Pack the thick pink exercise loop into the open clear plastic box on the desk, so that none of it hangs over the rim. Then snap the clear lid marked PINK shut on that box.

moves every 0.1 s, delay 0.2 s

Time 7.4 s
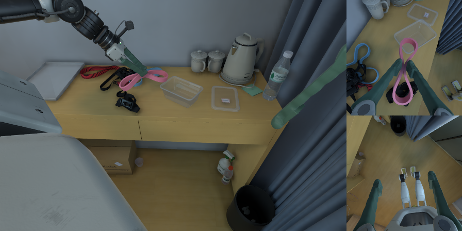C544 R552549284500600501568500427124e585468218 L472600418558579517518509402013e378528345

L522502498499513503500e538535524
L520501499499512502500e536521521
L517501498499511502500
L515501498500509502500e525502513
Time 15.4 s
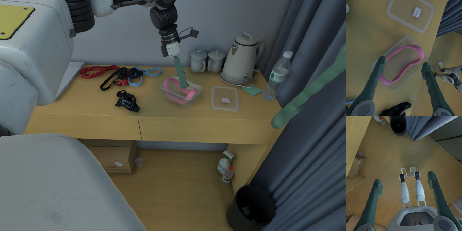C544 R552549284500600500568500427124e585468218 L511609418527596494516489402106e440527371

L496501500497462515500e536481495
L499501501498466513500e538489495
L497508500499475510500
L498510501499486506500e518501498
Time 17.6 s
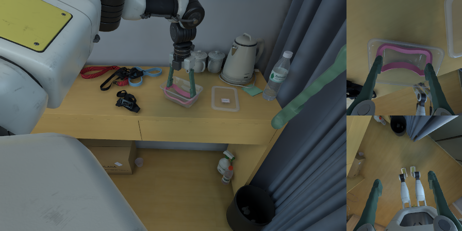C544 R552549284500600501568500427124e586468218 L509623418500600500580500440115e460524369

L509468500502497499500
L521475500503494498500
L536488502505491497500e518493495
L549498504508487496519
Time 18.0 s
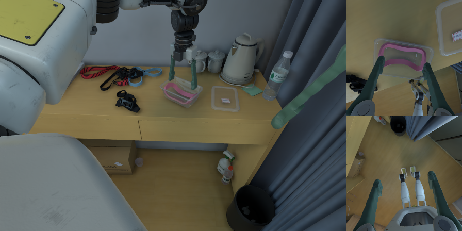C544 R552549284500600501568500427124e586468218 L512612418502600502582500443105e460519368

L554502504510486496500
L554503503510486496500
L553503502510485496500
L552505502510486496500
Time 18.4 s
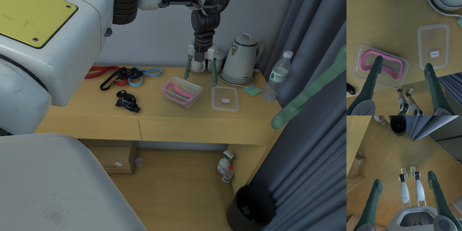C544 R552549284500600500568500427124e585468218 L533611420505599514591501459120e471519365

L548508503510488496500
L541513502508489497500
L527523501506493498500
L514531501504497499500
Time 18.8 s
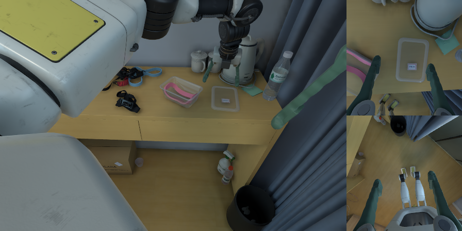C544 R552549284500600500568500427124e585468218 L555614421506595529598500479124e490525359

L504530502
L501524501
L500514500
hold
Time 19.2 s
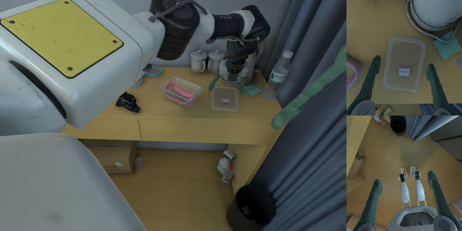C544 R552549284500600500568500427124e586468218 L561626421505594534599500484124e499534353

hold
hold
L502505500500499500500
L503510500
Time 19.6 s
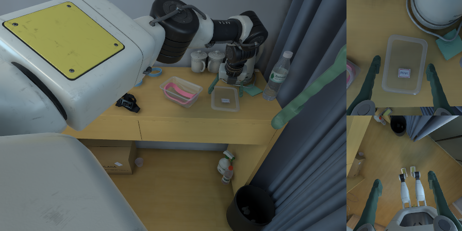C544 R552549284500600501568500427124e586468218 L561628421506594534599500484124e499537354

L502511499
L501509500
L500508500
L500507500
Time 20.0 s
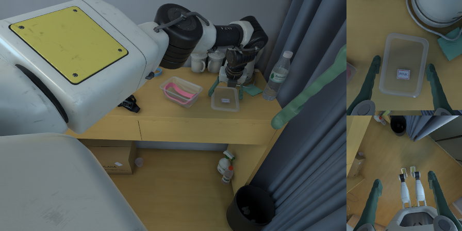C544 R552549284500600500568500427124e585468218 L561632421505594534599500485124e501539352

L500504500
L500502500
hold
hold
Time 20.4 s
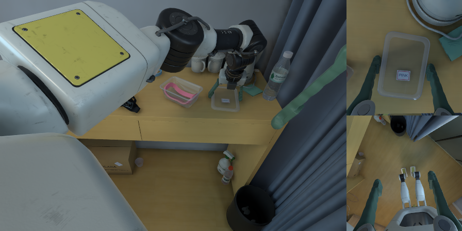C544 R552549284500600501568500427124e586468218 L562634421505594534599500485124e502541352

L500501500500500500490
L500501500500500500490
L500501500500500500490
L500501500500500500490
L500501500500500500490
L500501500500500500490
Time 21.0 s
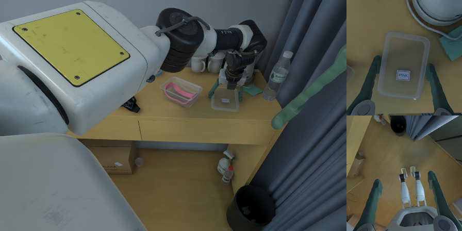C544 R552549284500600501568500427124e586468218 L562634421505594534599500485122e502541352

L500495500
L499484501
L499471501
L498462499
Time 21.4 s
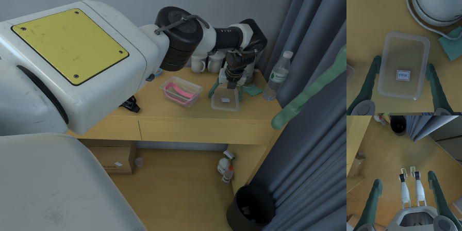C544 R552549284500600500568500427124e586468218 L561632421505594534599500485122e501541352

L495460499499503500500
L492466500499507500500
L486477500500514500500
L481488500500523500500
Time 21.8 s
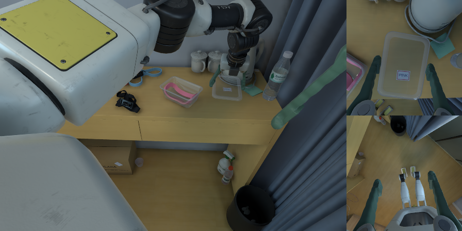C544 R552549284500600501568500427124e585468218 L560617421507594534598500481122e497531355

L476494500499529500500
L473497500499532500500
L473498499499533500500
L473499498499533500500
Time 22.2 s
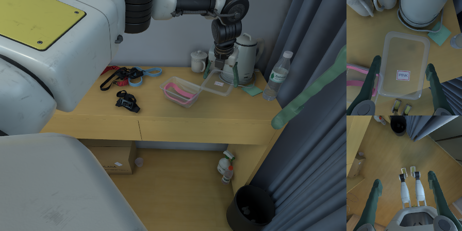C544 R552549284500600501568500427124e586468218 L551611421518594530585500447122e477524364

L472499499499533500500
L472500499500533500500
L472500499500533500500
L471501499500534500500e479496501
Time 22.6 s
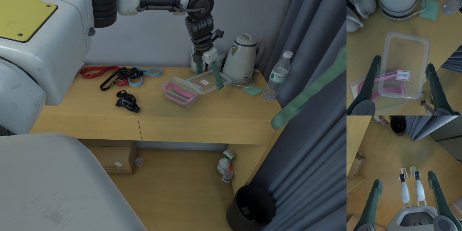C544 R552549284500600501568500427124e586468218 L539611420530594517549500413122e456523369

L471501499500534500500e487492499
L471501499500533500500
L470502499500533501500
L470502499500533501500
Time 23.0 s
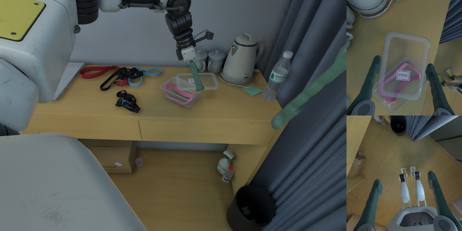C544 R552549284500600500568500427124e586467218 L526611419535594500499500400122e446521370

L473502499500531501500
L477502499500526501500
L484501499500518500500e512503500
L492501500500509500500e508504500
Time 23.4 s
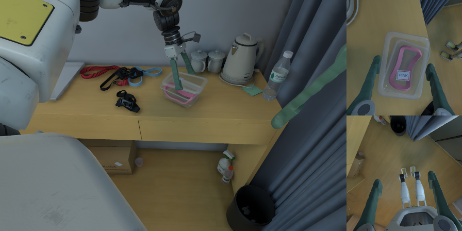C544 R552549284500600500568500427124e586468218 L514612419530594484453500412122e449519369

L497501500e505502499
Le501501501
hold
hold
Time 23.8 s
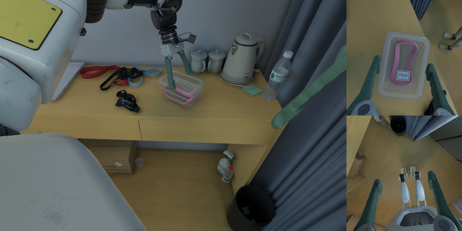C544 R552549284500600500568500427124e585468218 L510612419528594480442500418122e452519369

L501507498
L503512497500501500500e501511502
L502512498e501512502
L500509499e499508501
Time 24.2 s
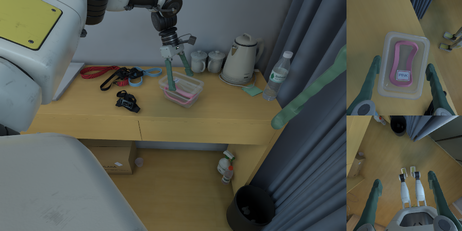C544 R552549284500600501568500427124e586468218 L511614418528594480442500418122e452520369

L500508500e500507502
L500507499e501508501
hold
L500499501500500500510
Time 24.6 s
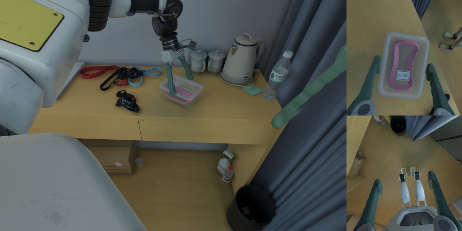C544 R552549284500600500568500427124e586468218 L511618418528594480442500419122e452525370

L500499500
hold
L500499500
L500498500
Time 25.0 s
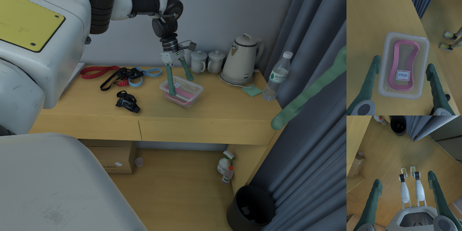C544 R552550284500600500568500427124e586468218 L511619418528594480442500419124e453526370

L500494500
L500489500500500500466
L500488500501500501500
L501491500502500503500
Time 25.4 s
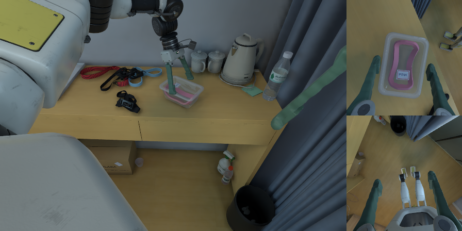C544 R552550284500600500568500427124e586468218 L511617418528594480442500419124e453525370

L501496500504500506500
L501501500506501509500
L501504499506500508500
L500506499505500506500
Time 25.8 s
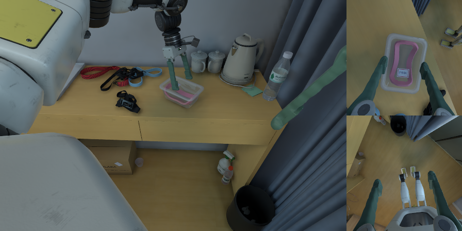C544 R552550284500600500568500427124e586468218 L511614418522596484442500419090e454522369

L499508500
L500509500
L500506500500500501500
hold
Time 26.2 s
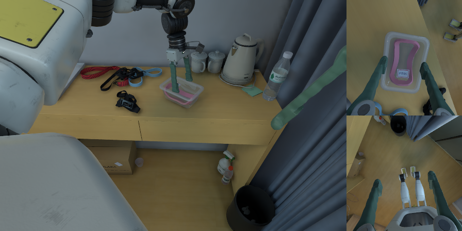C544 R552550284500600501568500427124e586468218 L511617418514598490441500419090e456521369

hold
hold
L500507500
L500511500
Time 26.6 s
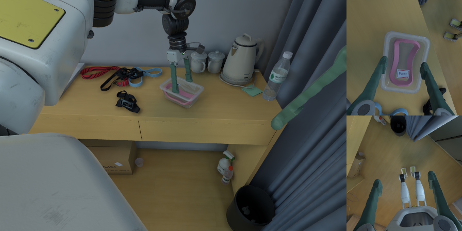C544 R552550284500600501568500427124e586468218 L511617418513599490441500419090e456522369

L500515500
L500518501
L501518501
hold
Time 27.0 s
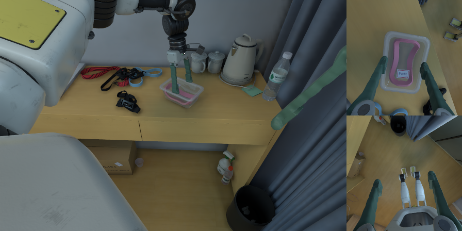C544 R552550284500600501568500427124e586468219 L512617418514599491441500419090e457523370

hold
L500507501499500499500
L500495500
L499483499
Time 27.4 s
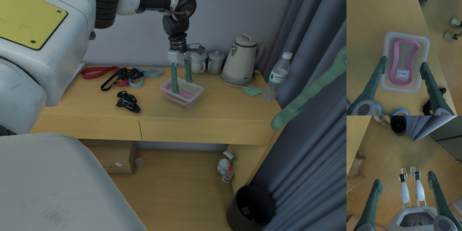C544 R552550284500600501568500427124e586468219 L512617418513599491441500419090e458523370

L498472496500500499534
L493468490
L489469485e476480497
L485471482e470480496
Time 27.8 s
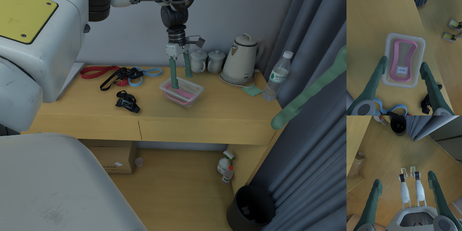C544 R552550284500600500568500427124e586468218 L511609416514599490441500419090e455519369

L484472481e471484496
L486474482e476487496
L489480485
L494489492
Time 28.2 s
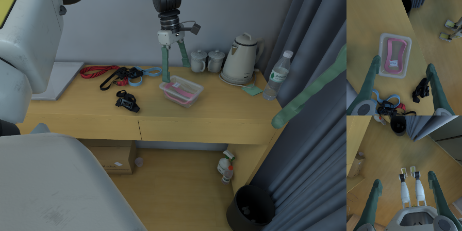C544 R552549284500600500568500427124e585468218 L504595408514599491442501419124e442510367

hold
hold
hold
hold
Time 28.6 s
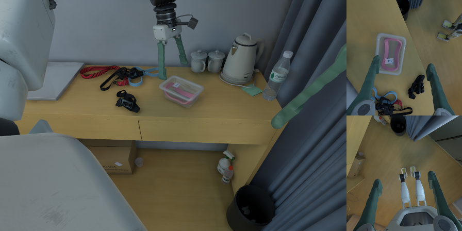C544 R552549284500600500568500427124e585468218 L502591405514599490441500419124e437508366

hold
hold
hold
hold
hold
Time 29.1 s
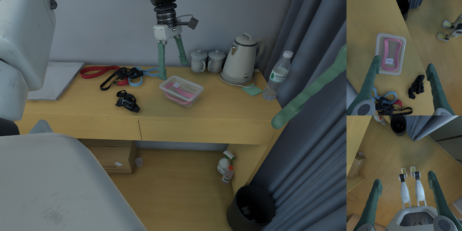C544 R552549284500600501568500427124e585468218 L502591405514599490441500419124e437508366

hold
hold
hold
hold
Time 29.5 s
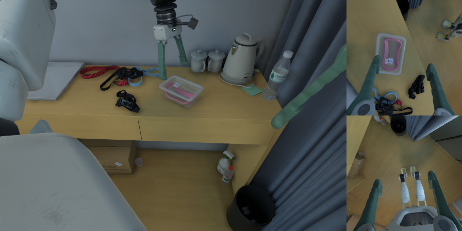C544 R552549284500600500568500427124e585468218 L502591405514598490441500419124e437508366

hold
hold
hold
hold
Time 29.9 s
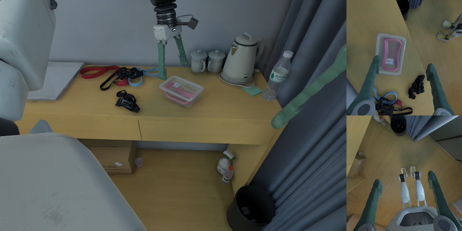C544 R552549284500600500568500427124e585468218 L502591405514599490441500419124e437508366

done
